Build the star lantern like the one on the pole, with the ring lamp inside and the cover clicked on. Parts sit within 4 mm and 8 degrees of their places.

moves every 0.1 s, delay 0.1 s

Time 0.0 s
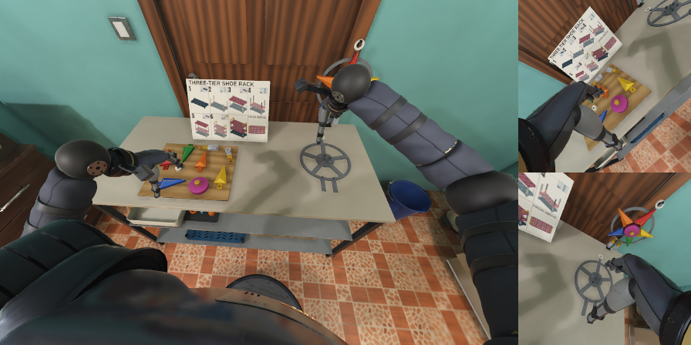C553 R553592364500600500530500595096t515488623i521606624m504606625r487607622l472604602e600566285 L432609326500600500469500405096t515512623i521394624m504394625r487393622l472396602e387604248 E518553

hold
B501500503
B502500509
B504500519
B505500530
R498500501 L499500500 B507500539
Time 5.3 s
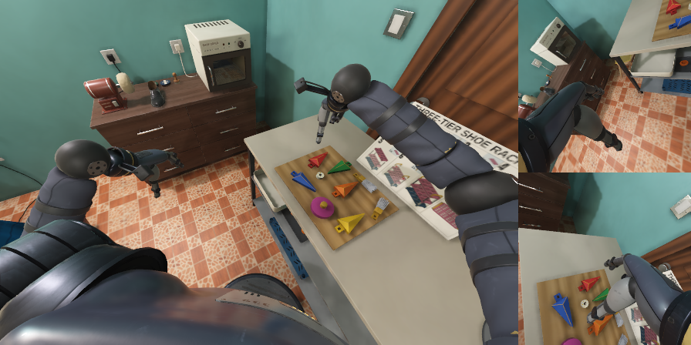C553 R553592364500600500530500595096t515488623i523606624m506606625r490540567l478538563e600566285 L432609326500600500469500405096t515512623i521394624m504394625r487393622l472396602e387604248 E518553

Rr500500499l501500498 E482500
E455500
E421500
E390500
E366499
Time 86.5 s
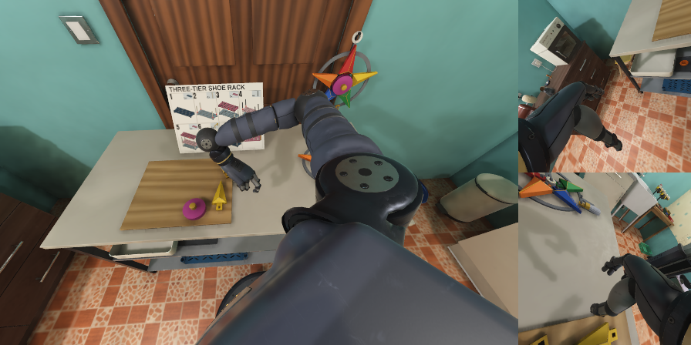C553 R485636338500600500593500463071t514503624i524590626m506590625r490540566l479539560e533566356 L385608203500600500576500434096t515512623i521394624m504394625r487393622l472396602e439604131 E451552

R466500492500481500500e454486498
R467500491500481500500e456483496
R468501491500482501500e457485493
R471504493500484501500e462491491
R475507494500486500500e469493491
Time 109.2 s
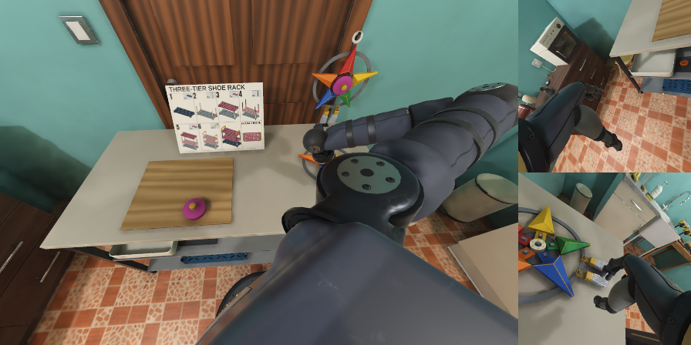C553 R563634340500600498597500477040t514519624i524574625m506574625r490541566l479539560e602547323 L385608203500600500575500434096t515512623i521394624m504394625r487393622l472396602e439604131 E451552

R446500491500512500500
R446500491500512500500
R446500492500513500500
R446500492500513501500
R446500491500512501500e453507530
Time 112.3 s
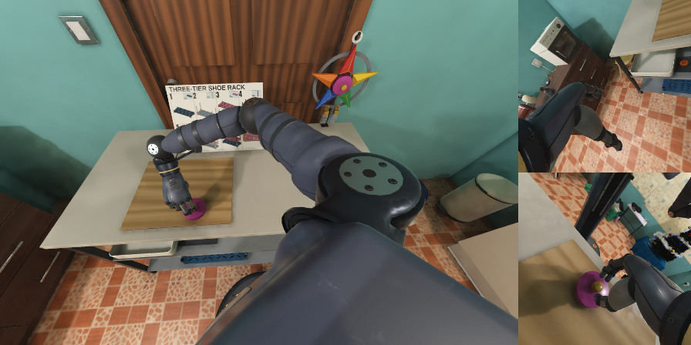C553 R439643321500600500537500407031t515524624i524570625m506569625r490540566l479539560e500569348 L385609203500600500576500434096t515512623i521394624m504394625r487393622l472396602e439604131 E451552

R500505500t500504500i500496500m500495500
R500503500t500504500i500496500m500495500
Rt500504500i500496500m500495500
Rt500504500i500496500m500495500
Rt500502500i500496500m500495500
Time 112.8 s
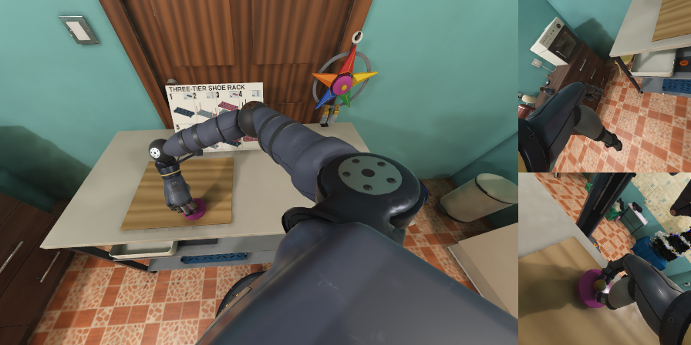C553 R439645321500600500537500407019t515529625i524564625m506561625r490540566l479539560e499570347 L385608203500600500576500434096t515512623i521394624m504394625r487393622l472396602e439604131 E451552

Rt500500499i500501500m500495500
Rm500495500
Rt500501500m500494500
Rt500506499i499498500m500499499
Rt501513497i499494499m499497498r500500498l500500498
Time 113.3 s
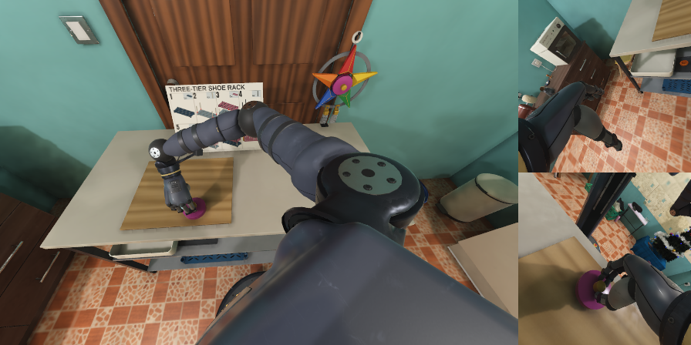C553 R439644321500600500537500407019t515526625i524565625m507556626r490540566l479539560e499570347 L385608203500600500575500434096t515512623i521394624m504394625r487393622l472396602e439604131 E451552

Rt501520494i499491497m499495496r500500497
Rt501516496i499494498l501500497
Ri499493498m500493497r500500497
R501494500r500500497l501501497
R501485500i499492498r500500497
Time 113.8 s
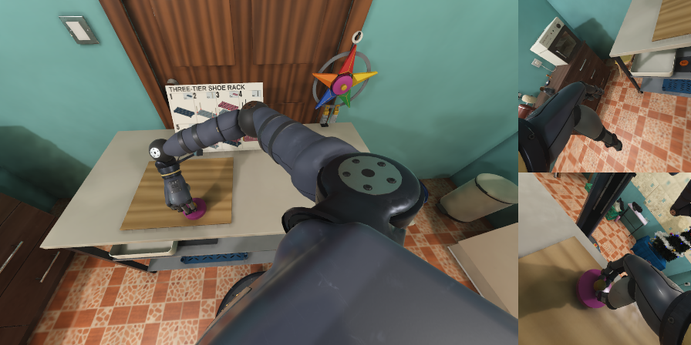C553 R439644321500600500537500407014t515530624i524563625m506557625r490540562l479539557e500570348 L385608203500600500576500434096t515512623i521394624m504394625r487393622l472396602e439604131 E451552

R508477504t501512497i499493498m500494498r500500497l500500498
R521474508t501511497r500501497l500500498
R535479514m499495498l500500498
R545488518r500501498l500501498
R550496520t501512496m499495497r500501498l500501498
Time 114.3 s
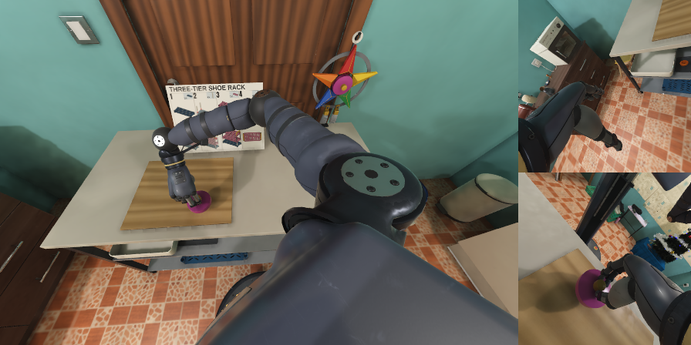C553 R450634325500600500537500407014t515530624i524563625m506556625r490541558l479540553e514563354 L385609203500600500575500434096t515512623i521394624m504394625r487393622l472396602e439604131 E451552

R550499521t500511497
R550500520t501513496m500495497r499501499l500501499e548492506
R550500520t501514496i498492498r499501499e548492503
R551500520e548493500
R551500521r500501499e547494497
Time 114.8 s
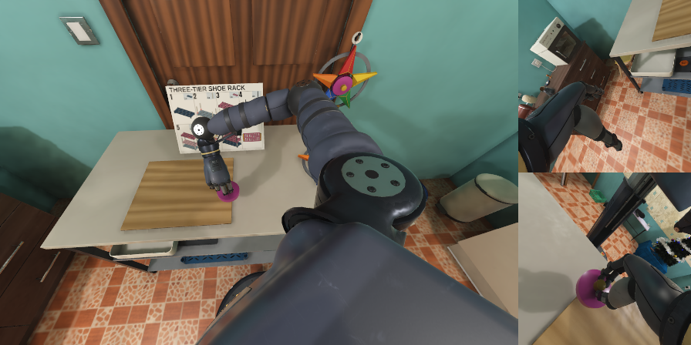C553 R477634336499600500536500407014t515530624i524563625m506556625r490542556l478542551e540560357 L385609203500600500575500434096t515512623i521394624m504394625r487393622l472396602e439605131 E451552

R550499521t500511497i499493498m500496499e543492495
R550500520
R550500520
R550500520m500496498
R550500521
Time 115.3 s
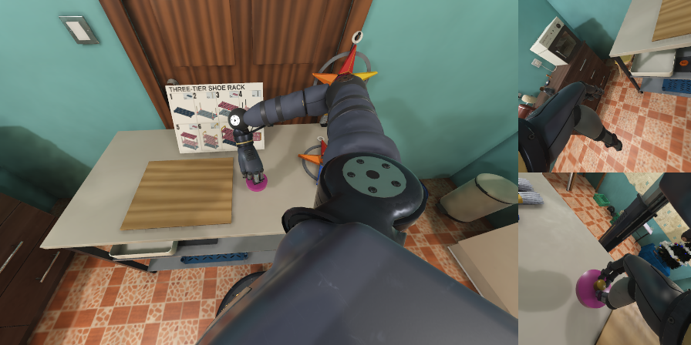C553 R504633347499600500536500407014t515530624i524563626m506556625r490543556l478542551e564556352 L385609203500600500575500434096t515512623i521394624m504394625r487393622l472396602e439604131 E451552

R550500521
R550500520
R550500520
R550500521
R550500520
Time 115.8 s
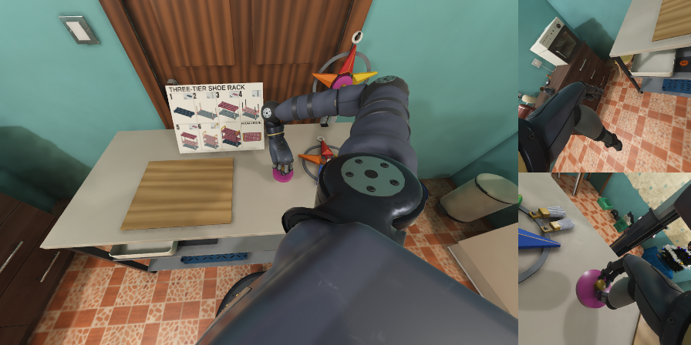C553 R531633358500600500537500407014t515530624i524563626m506556625r490543556l478542551e580554344 L385609203500600500575500434096t515512623i521394624m504394625r487393622l472396602e439604131 E451552

R550500520
R550499520
R550499521
R550500521
R550501520
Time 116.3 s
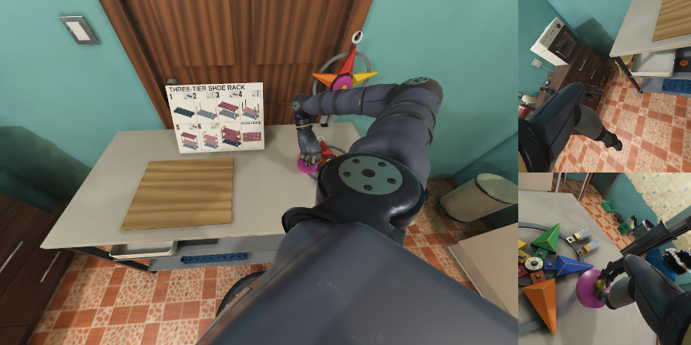C553 R558633369499600500536500407014t515530624i524563626m506556625r490543556l478542551e589551337 L385609203500600500575500434096t515512623i521394624m504394625r487393622l472396602e439604131 E451552

R550501520t501512497i499492497
R547502519t501513496i498491497m500495497
R541504517t501512497i498492497m500496498
R530507513t501514496m500495498
R519511508t501515496i499491497
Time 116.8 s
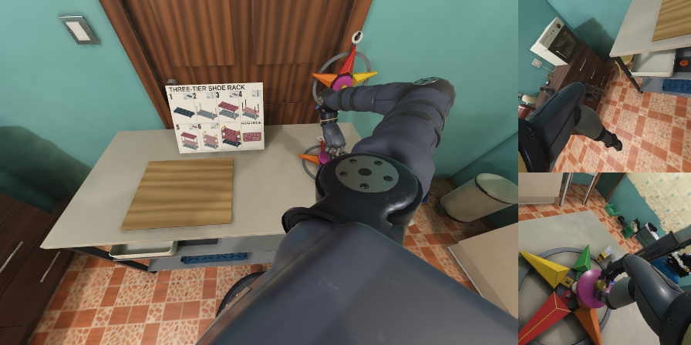C553 R582635378500600500536500407014t515530624i523562625m506556625r490543556l478542551e590551336 L385609203500600500575500434096t515512623i521394624m504394625r487393622l472396602e439604131 E451552

R509510504t501514496
Rt501511497i499493498m500496498
hold
R499499500501500500500
hold
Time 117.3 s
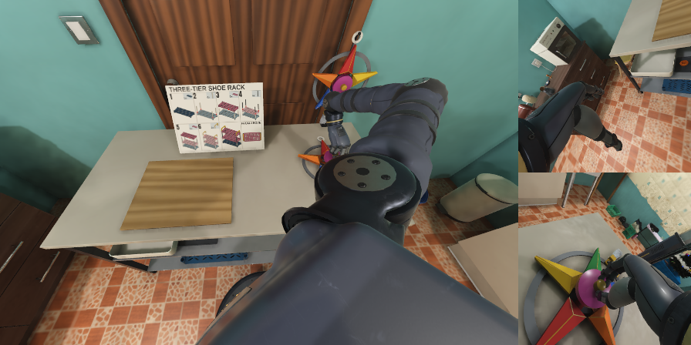C553 R586638380500600500537500407014t515530624i523563625m506556625r490543556l478542551e589551337 L385609203500600500576500434096t515512623i521394624m504394625r487393622l472396602e439604131 E451552

R500500500
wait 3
R499500500
R497502501499500500500
R496503501
R496504501498500500500
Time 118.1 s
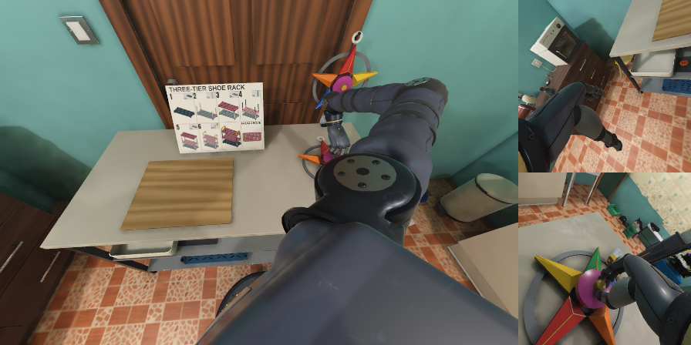C553 R585638380500600500537500407014t515530624i523563625m506556625r490543556l478542551e588552338 L385609203500600500575500434096t515512623i521394624m504394625r487393622l472396602e439604131 E451552

R497504501
R498504501
R499505500
R500505500
R500505500
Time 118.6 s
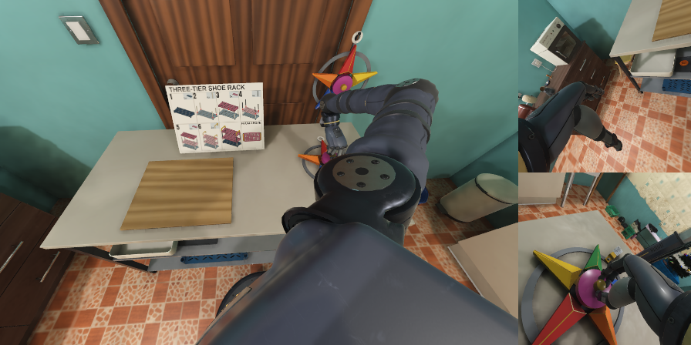C553 R584641381500600498536499407014t515530624i523563625m506556625r490543556l478542551e586553339 L385609203500600500575500434096t515512623i521394624m504394625r487393622l472396602e439604131 E451552

R500505500
R500505500
R500505500
R500504500
hold
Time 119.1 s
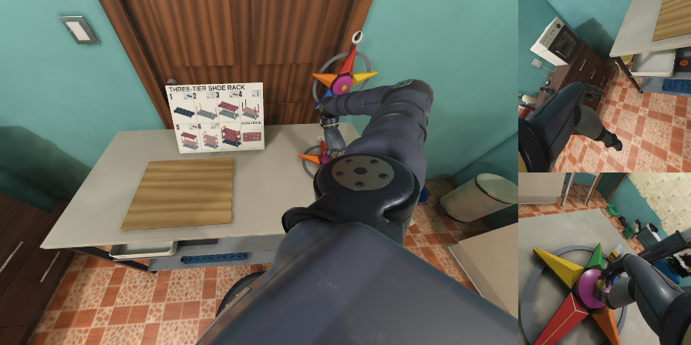C553 R584643381500600498536499407014t515530624i523563625m506556625r490543556l478542551e585554340 L385609203500600500575500434096t515512623i521394624m504394625r487393622l472396602e439604131 E451552

R500500500t500513496i499491497
hold
hold
hold
hold
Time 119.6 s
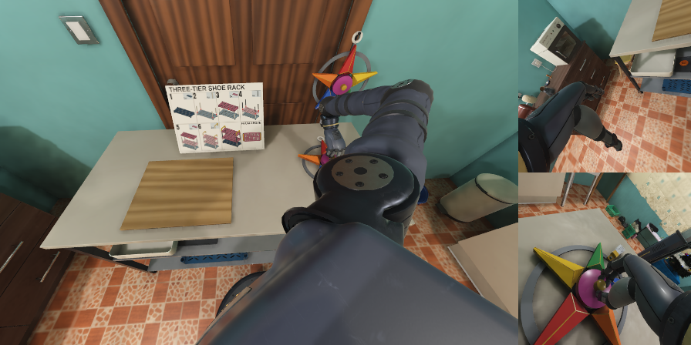C553 R584643381500600499536499407014t514530624i524562625m506556625r490543556l478542551e585554340 L385609203500600500576500434096t515512623i521394624m504394625r487393622l472396602e439604131 E451552

hold
R500502500t501511497i498492498m500497499
R500504500
R500507500t501512497m500496499
R500509500t502514496i499491497m500496498
R500511500t502516496i499490497m500495498
